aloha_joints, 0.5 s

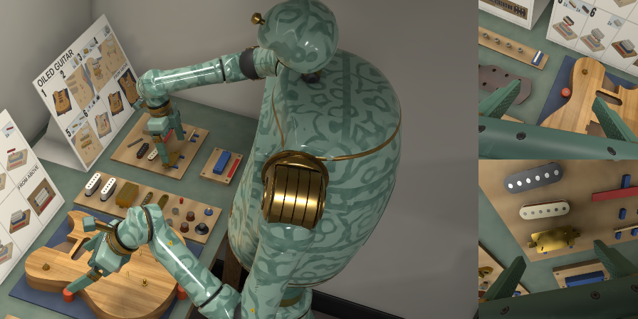R joints 28 51 -42 81 104 -115 66, 349 -401 48, -33 7 -94, -21 -98 0, 104. L joints 4 11 -20 123 26 -100 53, 445 181 163, 65 0 -76, 0 -100 -1, 110. Torso joints 456. Base. Camera 125 1158 1341, 1 -77 -64, -99 -11 11
[0.067, 0.191, -0.346, 2.151, 0.454, -1.741, 0.924, 1.00, 0.490, 0.897, -0.731, 1.411, 1.815, -1.999, 1.158, 0.95, 0.456, 0.000, 0.000, 0.000]

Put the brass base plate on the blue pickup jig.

[0.073, 0.187, -0.343, 2.166, 0.462, -1.760, 0.928, 1.00, 0.519, 0.926, -0.779, 1.428, 1.837, -1.971, 1.160, 0.95, 0.445, 0.000, 0.000, 0.000]
